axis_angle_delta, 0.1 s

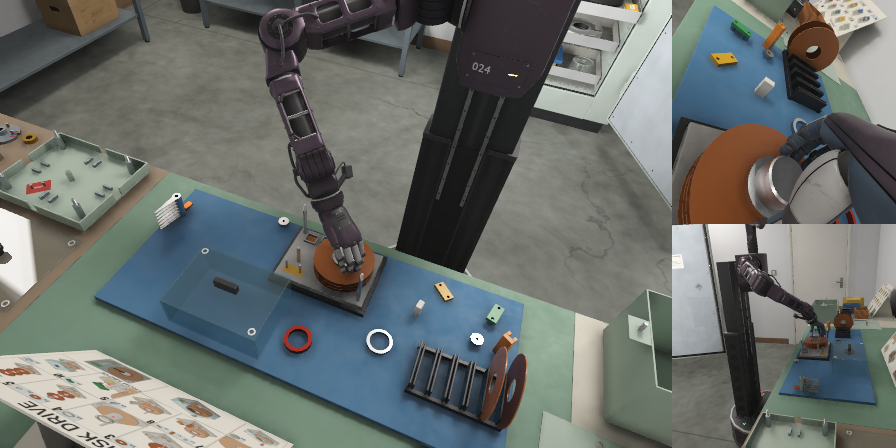R 452 -177 90, 2 -1 -100, 51 86 0, 64, tips 12 1 105, 17 77 105, 4 79 105, -10 76 102, -23 77 91. Base. Camera 987 -20 799, -63 -22 -74, -37 93 5

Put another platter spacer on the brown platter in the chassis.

position: 0.1 0.0 2.4; rotation: -0.77 -0.51 0.38 0.1; gripper: 5.1; thumb: 0.1 1.2 0.0; index: 0.0 -0.4 0.0; middle: 0.0 -0.5 0.0; ring: 0.0 0.0 0.0; little: -0.1 0.0 0.0
base: 0.0 0.0 0.0
